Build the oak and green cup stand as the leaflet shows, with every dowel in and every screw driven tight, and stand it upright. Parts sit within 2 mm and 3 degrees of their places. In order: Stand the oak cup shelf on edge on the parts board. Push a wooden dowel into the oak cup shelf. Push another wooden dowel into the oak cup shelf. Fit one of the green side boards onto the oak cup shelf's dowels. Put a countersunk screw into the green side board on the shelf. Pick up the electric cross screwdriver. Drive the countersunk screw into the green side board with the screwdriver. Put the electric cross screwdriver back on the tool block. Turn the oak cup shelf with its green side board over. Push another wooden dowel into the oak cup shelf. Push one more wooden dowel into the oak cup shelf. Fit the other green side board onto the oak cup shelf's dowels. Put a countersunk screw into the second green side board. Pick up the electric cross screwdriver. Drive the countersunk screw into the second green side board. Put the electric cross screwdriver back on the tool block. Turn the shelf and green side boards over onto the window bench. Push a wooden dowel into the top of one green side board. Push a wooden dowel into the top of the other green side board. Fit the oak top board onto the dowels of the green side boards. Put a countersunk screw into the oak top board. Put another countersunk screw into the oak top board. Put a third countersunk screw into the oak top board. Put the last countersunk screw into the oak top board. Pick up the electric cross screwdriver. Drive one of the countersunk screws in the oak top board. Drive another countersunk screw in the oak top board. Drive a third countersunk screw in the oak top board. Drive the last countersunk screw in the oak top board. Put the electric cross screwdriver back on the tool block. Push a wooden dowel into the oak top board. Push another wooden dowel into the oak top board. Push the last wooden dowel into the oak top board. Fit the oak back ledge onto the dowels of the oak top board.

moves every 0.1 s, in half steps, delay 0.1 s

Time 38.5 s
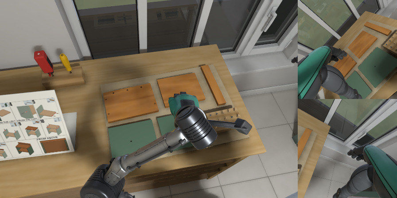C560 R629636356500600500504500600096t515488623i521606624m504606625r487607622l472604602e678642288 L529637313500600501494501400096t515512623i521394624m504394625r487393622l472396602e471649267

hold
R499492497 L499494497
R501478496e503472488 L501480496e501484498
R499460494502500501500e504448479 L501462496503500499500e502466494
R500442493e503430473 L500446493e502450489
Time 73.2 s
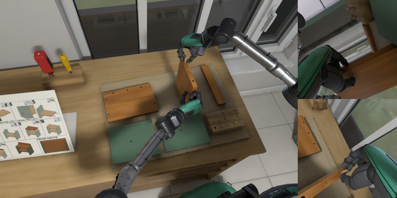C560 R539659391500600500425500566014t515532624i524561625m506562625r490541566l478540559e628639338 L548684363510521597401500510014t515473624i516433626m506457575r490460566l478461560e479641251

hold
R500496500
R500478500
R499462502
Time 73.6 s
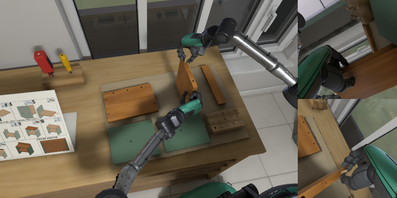C560 R539659392500600500425500566016t515531624i524562625m506562625r490540566l478540559e628639338 L548684363510521597401500510014t515473624i516433626m506457575r490460566l478461560e479641251

R490470512
R479490522
R482508517
R493518507
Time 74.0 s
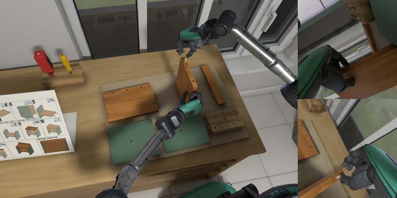C560 R536654394500600499425501566016t515531624i524562625m506562625r490540566l478540559e623635337 L548684363510521597401500510014t515473624i516433626m506457575r490460566l478461560e479641251

R502522501
R503522499
R502530501
R501530503
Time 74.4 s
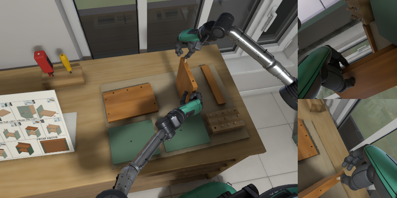C560 R536657394500600500425500566014t515533623i524562625m506562625r490540566l478540559e622636336 L548684363510521597401500510014t515473624i516433626m506457575r490460566l478461560e479641251

R499512504t500497501
R501488503
R508468496t500496502e511482505
R521456483t500499501
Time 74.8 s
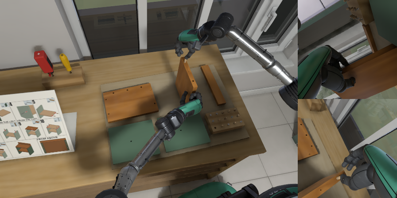C560 R536656395501600500425501566016t515531624i524562625m506562625r490540566l478540559e622636336 L548684363510521597401500510014t515473624i516433626m506457575r490460566l478461560e479642251

R545484460
R564522442
R576546435
R576550435t500501499
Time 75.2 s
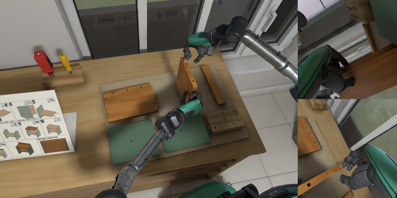C560 R546655386500600501425499566017t515531625i524562625m506562625r490540566l478540559e634639340 L548684363510521597401500510014t515473624i516433626m506457575r490460566l478461560e479641251

R572552435
R567554431e590538490
R562558431
R558562430
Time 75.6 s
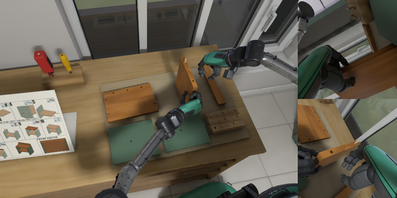C560 R561666372499600501425499566016t515532624i524562625m506562625r490540566l478540559e655650340 L548684363510521597401500510014t515473624i516433626m506457575r490460566l478461560e479641251

R551568430
R545572431
R542576432
R541576431
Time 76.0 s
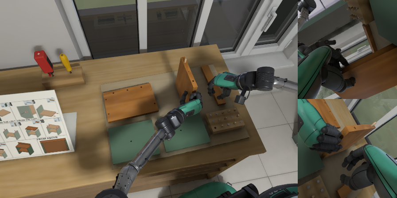C560 R571681358499600500425499566016t515532624i524562625m506562625r490540566l478540559e670657335 L548684363510521597401500510014t515473624i516433626m506457575r490460566l478461560e479641251

R539576430
R538570434
R525544459
R508516484
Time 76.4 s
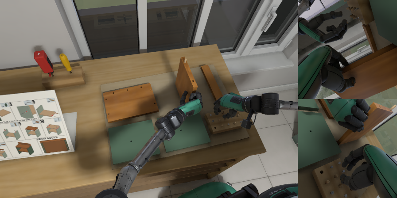C560 R579696344500600500425500566016t515532624i524562625m506562625r490540566l478540559e682662328 L548684363510521597401500510014t515473624i516433626m506457575r490460566l478461560e479641251

hold
hold
hold
hold
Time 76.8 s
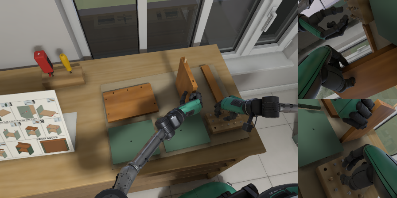C560 R579696344500600500425500566016t515532624i524562625m506562625r490540566l478540559e683662327 L548684363510521597401500510014t515473624i516433626m506457575r490460566l478461560e479642251

R502516501
R502534501e506504494
R502538501
R500530500
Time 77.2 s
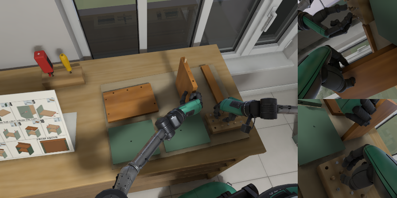C560 R580701344500600500425500566016t515532624i524562625m506562625r490540566l478540559e684663326 L548684363510521597401500510014t515473624i516433626m506457575r490460566l478461560e479642251

R501518498
hold
hold
Rt500501500i500497500m500498500
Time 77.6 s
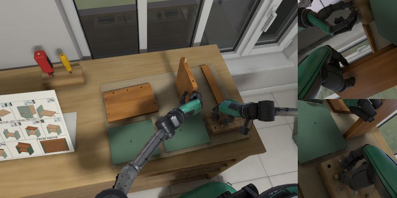C560 R580704344500600500425500566016t515532624i524562625m506562625r490540566l478540559e684664326 L548684363510521597401500510014t515473624i516433626m506457575r490460566l478461560e479641251

Rt500504500i500495500m500495500
Ri500495500
Rt500504500i500495500m500495500
Rt500503500i500495500m500495500
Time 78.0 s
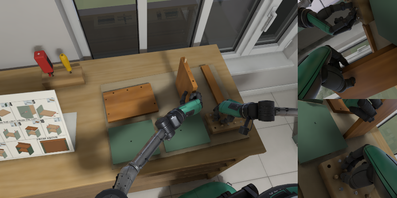C560 R580704344500600500425500566008t515535624i524558625m506558625r490540566l478540559e684664326 L548684363510521597401500510014t515473624i516433626m506457575r490460566l478461560e479641251

Rt500503500i500495500m500495500
Rt500503500i500495500m500495500
Rt500504500
R500498500t500500499i499499500m500500499r500500499
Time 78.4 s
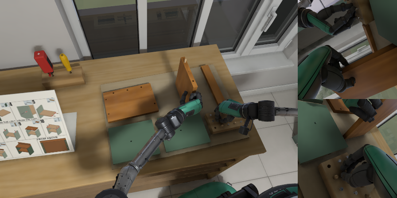C560 R580704344500600500425500566000t515537624i524553626m506552626r490540566l478540559e684664326 L548684363510521597401500510014t515473624i516433626m506457575r490460566l478461560e479641251

R500490500t500500499i499500499m500501499l501500499
R500480500
R498476499t500501500i500498499m500499500r500500499
R498472499
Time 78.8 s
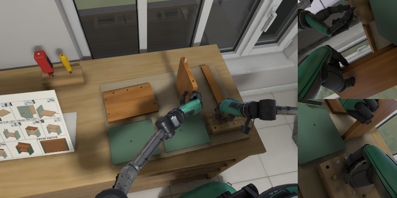C560 R580701344500600500425500566001t515537624i524553625m506553625r490540565l479540559e684663326 L548684363510521597401500510014t515473624i516433626m506457575r490460566l478461560e479642251

R499458502
R493440507
R480430520
R464426534
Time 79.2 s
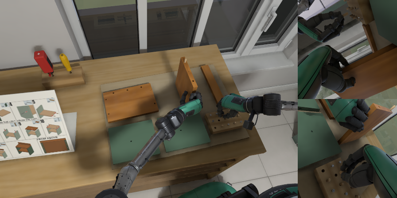C560 R579691345500600500425500566000t515537624i524552625m506552625r490540565l479540558e682661328 L548684363510521597401500510014t515473624i516433626m506457575r490460566l478461560e479642251

R454424544
R448422550e434470535
R447422551
R447422549
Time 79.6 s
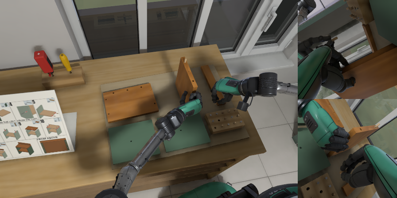C560 R569676354500600499425500566000t515537624i524552625m506552625r490540565l479540558e670657335 L548684363510521597401500510014t515473624i516433626m506457575r490460566l478461560e479642251

R443426544
R438426540
R434428535
R433432530
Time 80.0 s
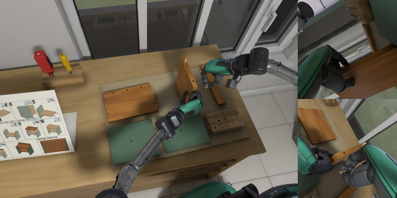C560 R557660363501600499425501566000t515537624i524552625m506552625r490540565l479540558e654649340 L548684363510521597401500510014t515473624i516433626m506457575r490460566l478461560e479641251

R442452522
R457478515
R477510509
R492530504
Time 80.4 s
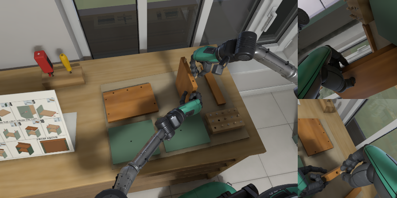C560 R545652367501600499425501566000t515537624i524552625m506552625r490540565l479540558e640642341 L548684363510521597401500510014t515473624i516433626m506457575r490460566l478461560e479641251

R501528503
hold
hold
hold
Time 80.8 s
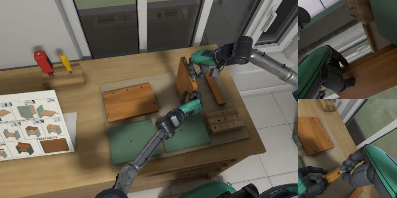C560 R545656368500600500425500566000t515537624i524552625m506552625r490540565l479540558e640644340 L548684363510521597401500510014t515473624i516433626m506457575r490460566l478461560e479641251

hold
R501502498
R501504498
R501504498
R501504498
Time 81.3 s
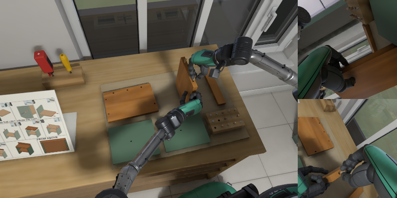C560 R545657368500600500425500566000t515537624i524552625m506552625r490540565l479540558e640645340 L548684363510521597401500510014t515473624i516433626m506457575r490460566l478461560e479641251

R501506498
R500508500
R500508500
R500508500i499499500
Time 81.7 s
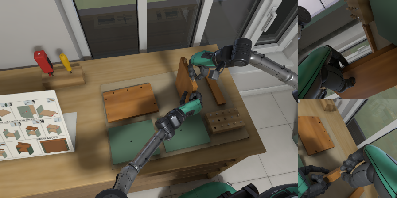C560 R545658367500600500425500566000t515537624i524552625m506552625r490540565l479540558e641645340 L548684363510521597401500510014t515473624i516433626m506457575r490460566l478461560e479641251

Rt500499500i500502500m500502500
Rt500496500i500507500m500507500r500500501l500500501
R501500498t500494500i501511500m500509500
Ri500509500m500509500
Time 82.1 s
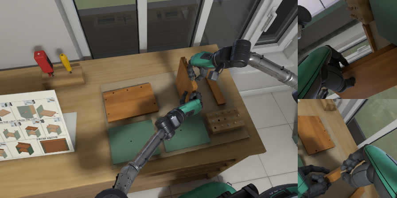C560 R545659368500600500425500566003t515536624i524554625m506554625r490540565l479540558e641646340 L548684363510521597401500510014t515473624i516433626m506457575r490460566l478461560e479641251

R500500500i500505500m500505500
R500496500i499501500m500502500
R500478500
R500462500
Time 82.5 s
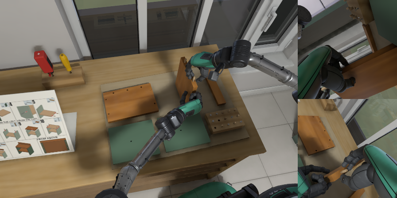C560 R545659367500600500425500566016t515532624i524563625m506563625r490540566l479539559e641646340 L548684363510521597401500510014t515473624i516433626m506457575r490460566l478461560e479641251

R494470506
R488490511
R484498513
R486502515
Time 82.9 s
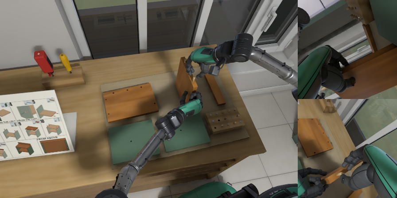C560 R544654369500600500425500566016t515531624i523562625m506563625r490540566l479539559e638643340 L548684363510521597401500510014t515473624i516433626m506457575r490460566l478461560e479641251

R490508508
R498516503e504502501
R500522500
R502522501
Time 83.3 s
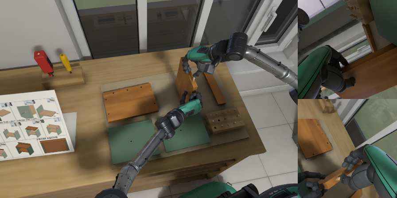C560 R542656371500600500425500566016t515531624i523562625m506563625r490540566l479539559e637643340 L548684363510521597401500510014t515473624i516433626m506457575r490460566l478461560e479641251

R500530500
R501530503t500499501
R499516504t500498501
R499498504t500497502 L498502503
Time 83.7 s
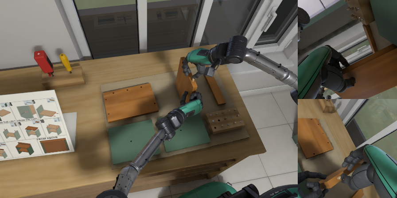C560 R542657370500600500425500566014t515534623i523562625m506563625r490540566l479539559e637644340 L548684363510521597401500510014t515473624i516433626m506457575r490460566l478461560e479641251

R499476504t500496502
R499452502
R501430498t500500499
R501426496t500501499
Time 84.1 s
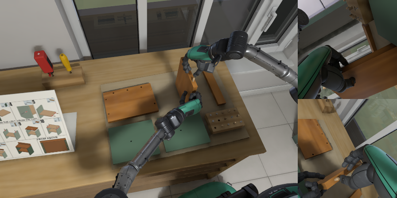C560 R542653371500600499425501566018t515530625i523562625m506563625r490540566l479539559e636641340 L548684364510521597401500510014t515473624i516433626m506457575r490460566l478461560e479641251

R501450498
R500480500
hold
hold
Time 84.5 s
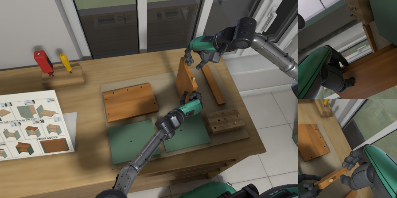C560 R542643370500600500425500566017t515531624i523562625m506563625r490540566l479539559e633636340 L548684363510521597401500510014t515473624i516433626m506457575r490460566l478461560e479641251

hold
Rt500496501i500506502m500496498
Rt499483503i498521503m499485486
Rt500468501i496533501m499480468
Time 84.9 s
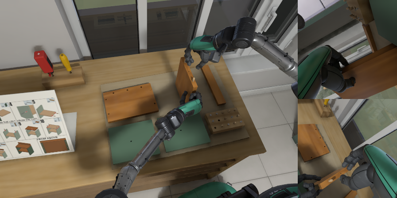C560 R542643371500600500425500566017t515531624i523563625m506563625r490540566l479539559e633636340 L548684363510521597401500510014t515473624i516433626m506457575r490460566l478461560e479641251

Rt500464498i493535497m500486457
Rt501473496i494523495m501496466
Ri496510497
Ri498504498m501501494
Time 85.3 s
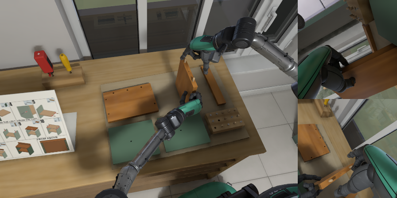C560 R542643371500600500425500566064t515493625i517602625m506543580r490540566l479539559e633636340 L548684363510521597401500510014t515473624i516433626m506457575r490460566l478461560e479641251

Ri499502499m500500498
R507504497500502500500t500502501i499498501 Lt500503500i500498500
R535520483500512500500t500508501i500492501 Lt500508500i500492500
R568538466500524500500t500511501i500486502e571532508 L501498496500502500500t500513500i500487500
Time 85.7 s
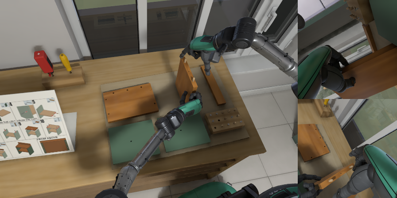C560 R542643370500600500425500567071t515488623i515605624m506544574r490540566l479539559e634636340 L548684363510521597401500510014t515474624i516432626m506457575r490460566l478461560e479641251

R585550455500528500500t500513501i500489501e585536505 L492492476500514500500t500514500i499485500
R584554452500528500500i500495500 L481486452501524498500t499500500i499501500
R572558452498528499500i500496500 L474492445494520494500t500501500i499500500
R558566452498528499500t500503498i500496500 L474504452489506488500t500505500i500496500
